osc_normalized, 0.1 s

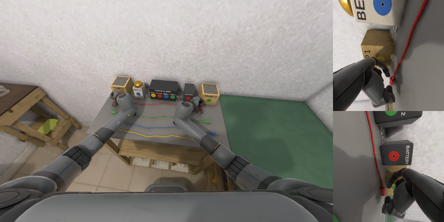R 591 -238 875, 1 -75 -66, 98 -12 15, 11, tips 17 27 108, 26 65 109, 6 44 75, -13 40 67. L 670 368 868, 5 75 -66, -98 -7 -16, 12, tips 17 -27 108, 26 -67 110, 6 -44 75, -13 -40 67. Camera 124 -1 1447, 62 -1 -79, -1 -100 0

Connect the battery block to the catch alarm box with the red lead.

[0.012, -0.002, -0.036, 0.000, -0.001, 0.018, 0.76, 0.000, 0.000, 0.000, 0.000, 0.000, 0.000, 0.000, 0.000, 0.000, 0.000, 0.000, 0.000, 0.006, 0.002, -0.022, 0.000, 0.000, 0.000, 0.76, 0.000, 0.000, 0.000, 0.000, 0.000, 0.000, 0.000, 0.000, 0.000, 0.000, 0.000, 0.000]
